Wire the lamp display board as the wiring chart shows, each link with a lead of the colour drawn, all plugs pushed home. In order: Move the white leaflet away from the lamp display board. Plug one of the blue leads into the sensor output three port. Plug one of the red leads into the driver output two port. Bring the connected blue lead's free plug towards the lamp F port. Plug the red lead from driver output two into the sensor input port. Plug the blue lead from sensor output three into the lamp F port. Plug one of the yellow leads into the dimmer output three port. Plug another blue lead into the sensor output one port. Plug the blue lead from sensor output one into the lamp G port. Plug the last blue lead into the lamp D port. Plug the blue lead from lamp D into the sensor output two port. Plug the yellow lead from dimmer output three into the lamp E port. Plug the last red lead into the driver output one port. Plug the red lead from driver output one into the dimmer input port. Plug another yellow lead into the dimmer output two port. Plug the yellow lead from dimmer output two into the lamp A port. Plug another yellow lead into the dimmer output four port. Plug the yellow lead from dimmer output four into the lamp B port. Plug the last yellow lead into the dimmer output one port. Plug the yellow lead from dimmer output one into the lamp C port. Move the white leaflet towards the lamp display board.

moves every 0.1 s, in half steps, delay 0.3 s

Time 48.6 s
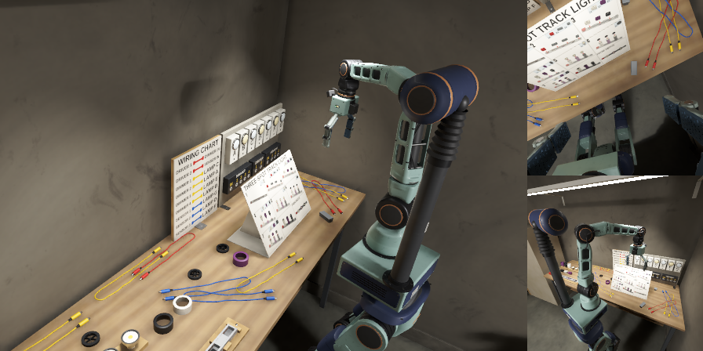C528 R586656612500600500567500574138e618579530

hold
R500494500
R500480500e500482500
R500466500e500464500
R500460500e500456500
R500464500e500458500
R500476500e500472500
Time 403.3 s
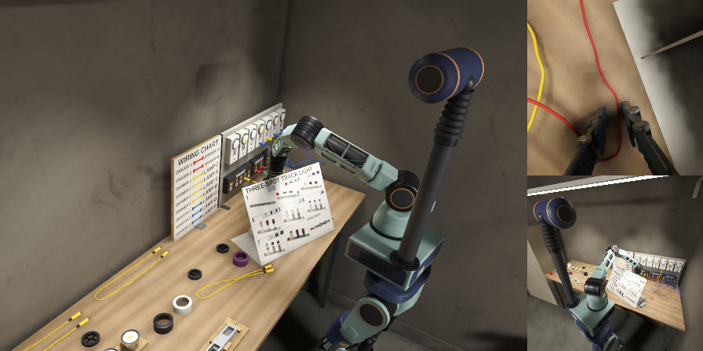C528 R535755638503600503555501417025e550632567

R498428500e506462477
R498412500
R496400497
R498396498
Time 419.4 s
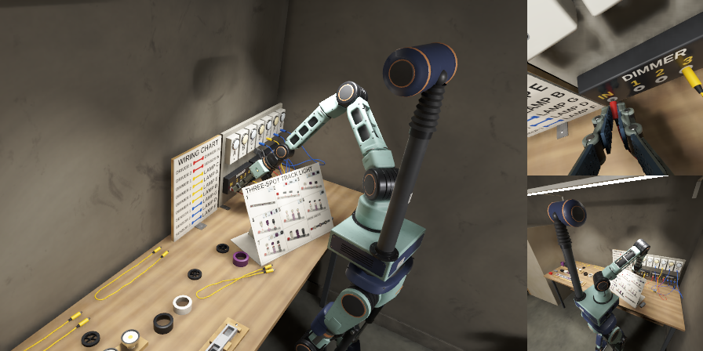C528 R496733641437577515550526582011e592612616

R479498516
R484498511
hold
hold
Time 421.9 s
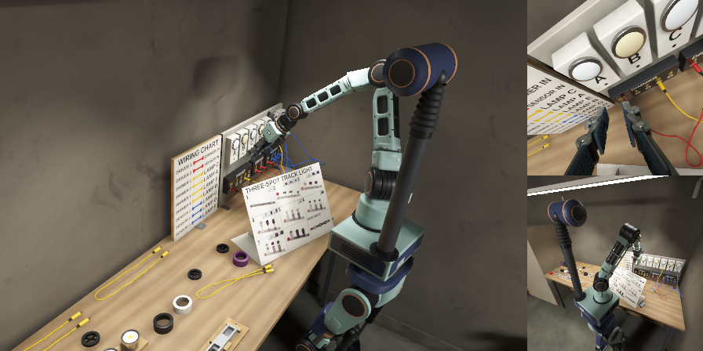C528 R508688638446582521563522574025e609582587

R544498474488538475500
R541490475490534480500
R535480478489530484500
R526474483490522488500
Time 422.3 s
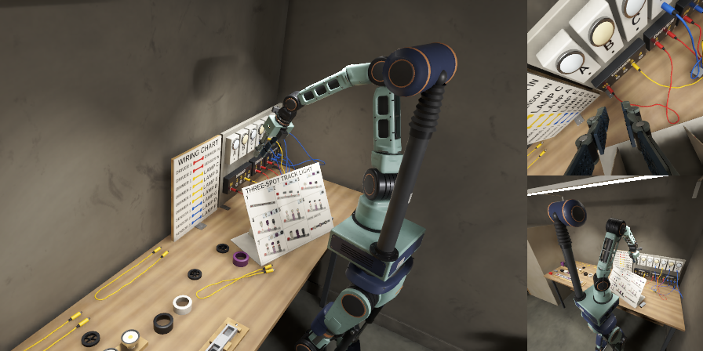C528 R518683630470592527586514550025e602575569

R516474489494514491500
R509486494495508493500
hold
hold
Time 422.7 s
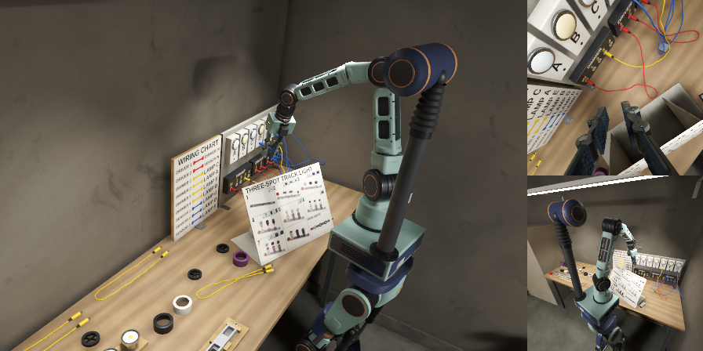C528 R525679626484595525594508533025e602574566

hold
hold
B500501500
R500500500 B499503500
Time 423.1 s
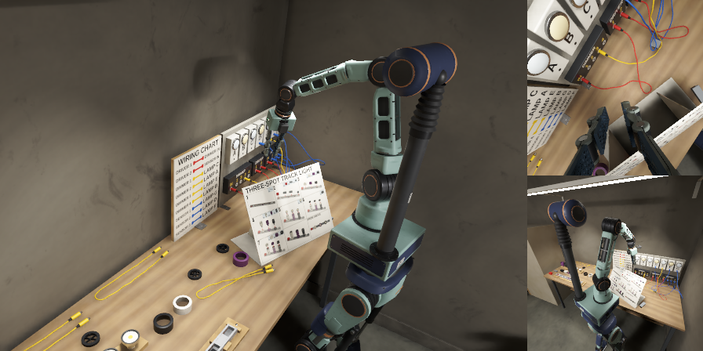C528 R526678625488596523596505529025e602574566

B498507500
B497512500
B497516500
B496519500
B495522500
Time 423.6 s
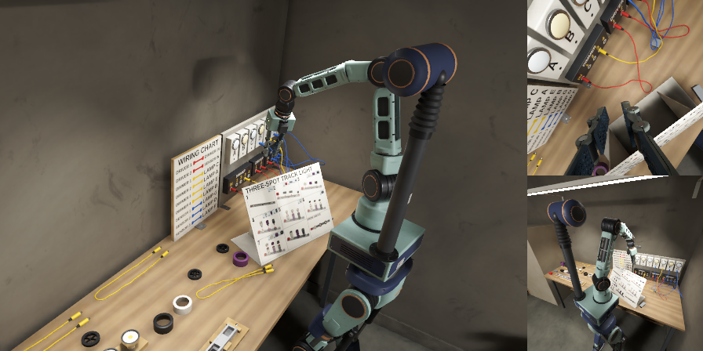C528 R525678624487596523596505529025e601574563

B494526500
B494528500
B493531500
B493533499
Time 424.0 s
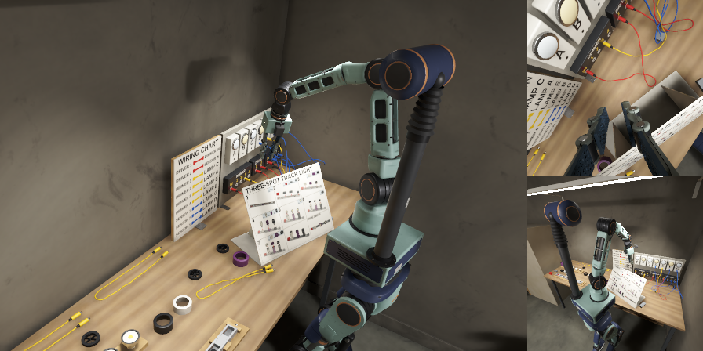C528 R521678617487596523596505529025e597574557

B492535499
B492536500
B492537500
B492538500
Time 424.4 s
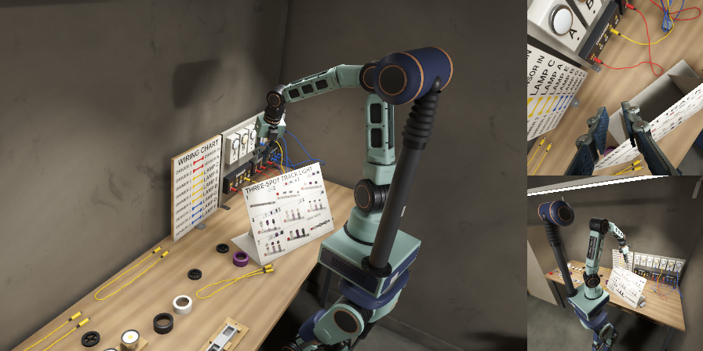C528 R514678605487596523596505529025e590574545

B492538500
B491538500
B491537500
B492537500
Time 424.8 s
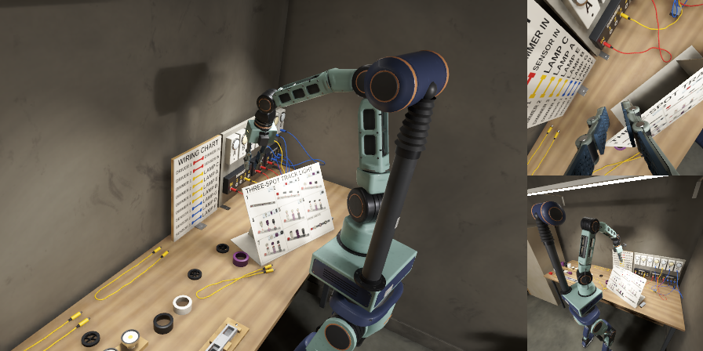C528 R506678591488596523596505529025e582574531

B493535500
B493533499
B493531499
B493528500
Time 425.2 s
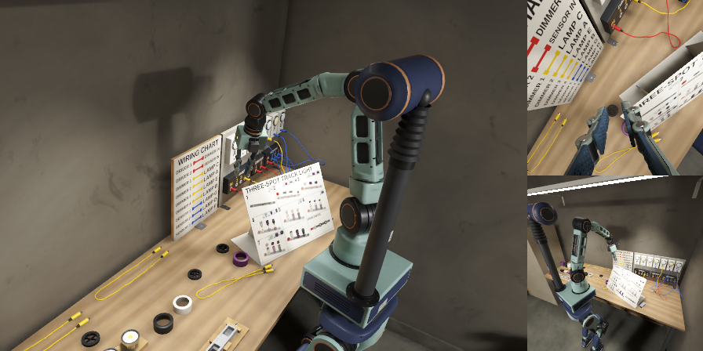C528 R498677576488596523596505529025e574574516

B494525500
B495523500
B496520500
B497516500
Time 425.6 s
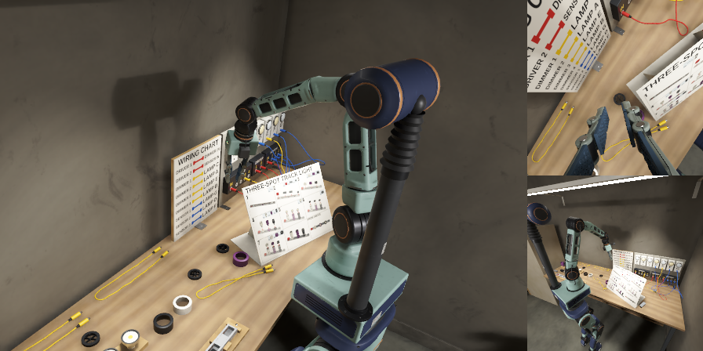C528 R491678564488596523596505529025e567574504

B497512500
B498508500
B499504500
hold
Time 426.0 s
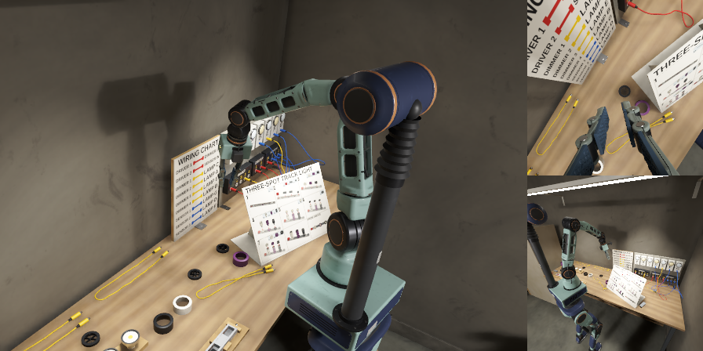C528 R486678556488596523596505529025e563574496

hold
hold
hold
R482518497504506501500
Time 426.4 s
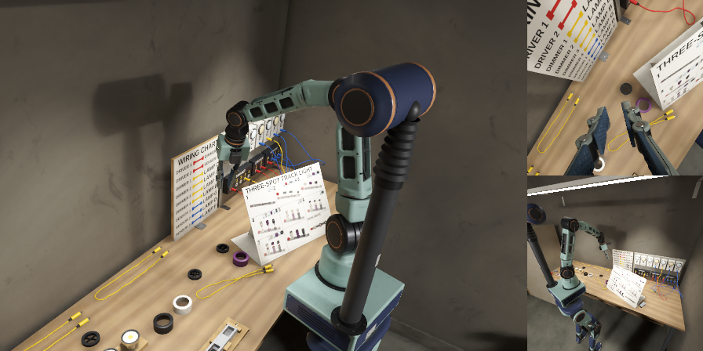C528 R485678554488596523596505529025e561574494

R465540493508512500500
R447560488510516500500
R436572486514522501500
R428580484516524501500
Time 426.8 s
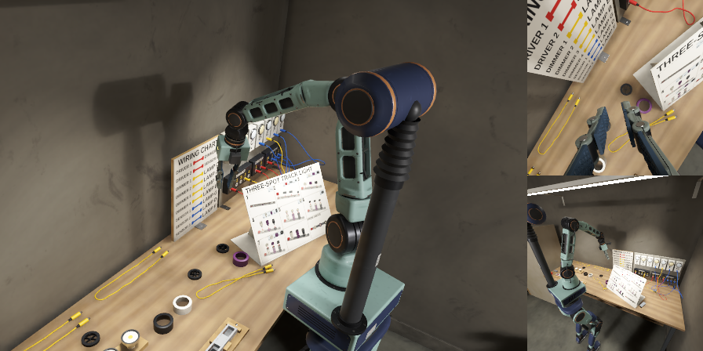C528 R483680554488596525596505526025e558576497

R422584483518526501500
R420588483520528500500
R418590480520528500500
R420588481518526499500e381584494
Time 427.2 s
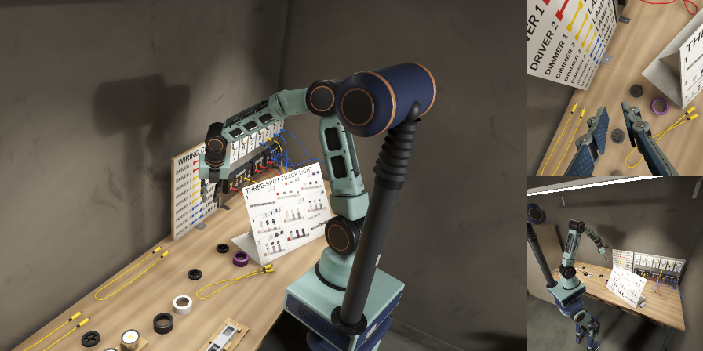C528 R471694551493594535599503513025e546581502

R422588483519526497500e384600488
R421590485519526497500e388614479
R424586483517524497500e398622470
R432576485515522497500e414624469
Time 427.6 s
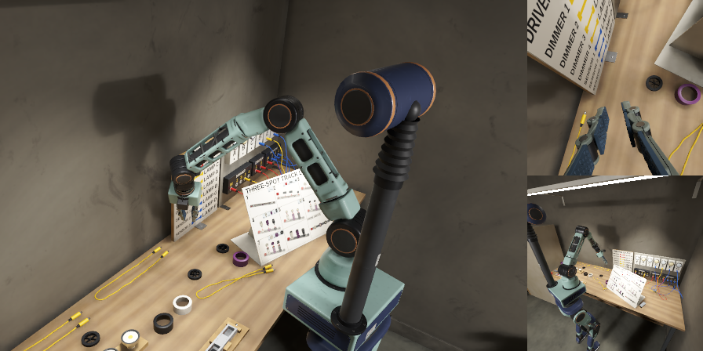C528 R454713548503588547600501492025e519597503

R441566487515520497500e434620471
R455550491513514498500
R469536494508510500500
R484518497
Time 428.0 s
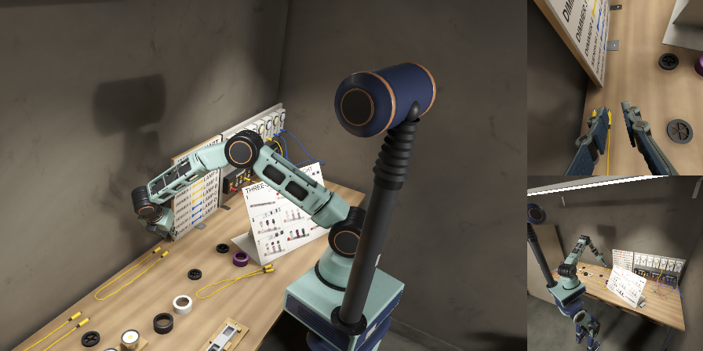C528 R436733544517581556596499472025e494630496

hold
hold
R500500500
hold
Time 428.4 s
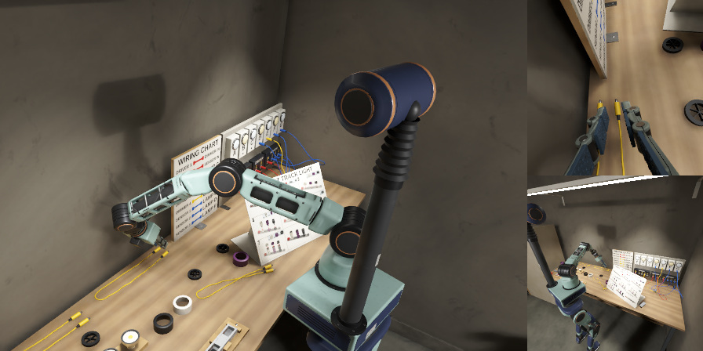C528 R431740543522578559594499465025e490640494

hold
R502520511500508500500
R504542519500514500500
R506556522500514500500
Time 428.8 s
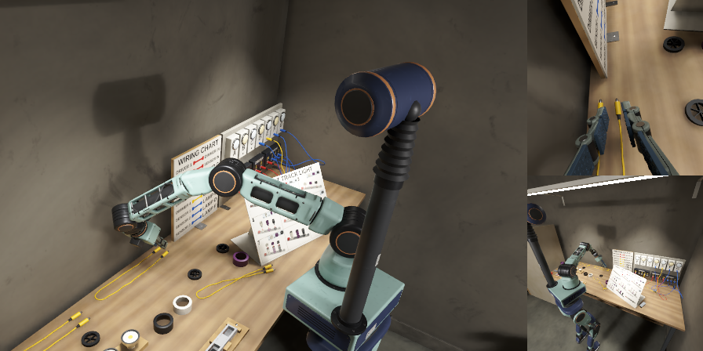C528 R431740543522578559594500466025e490640494

R504552519500510500500
R506544513
R502532509
R501522504
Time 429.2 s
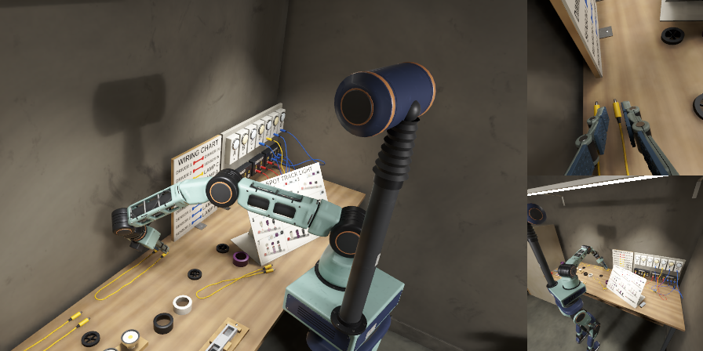C528 R431748546527578557591500458025e489649495

R500514500
hold
R500508498
hold
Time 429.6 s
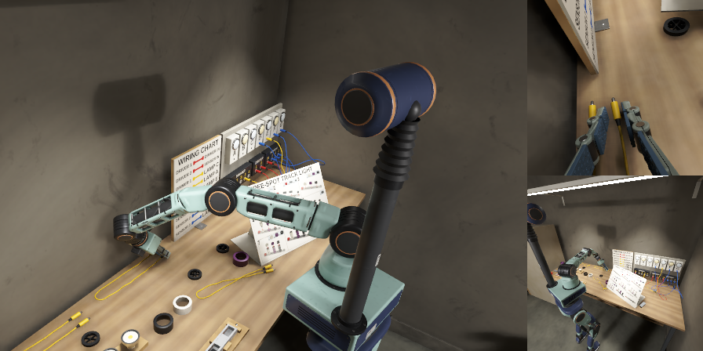C528 R432754548528578557590500457025e488657496

R500508498500500500490
R500508498498500500490
R500508500498500500490
R502508498498500500481
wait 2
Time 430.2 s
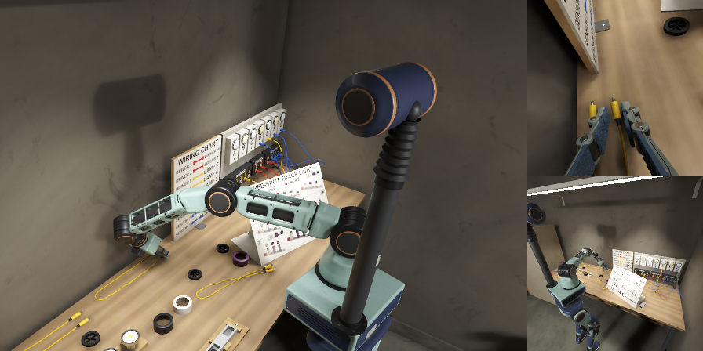C528 R432754548527577557590501457019e488657495

hold
hold
hold
hold
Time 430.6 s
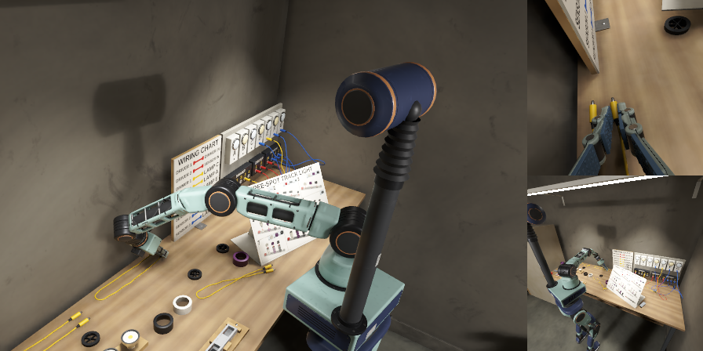C528 R432755548527578557590501457011e488657496

R502496498
R502486498
R500474498498496500500
R500468498498494500500
R499460496496492499500
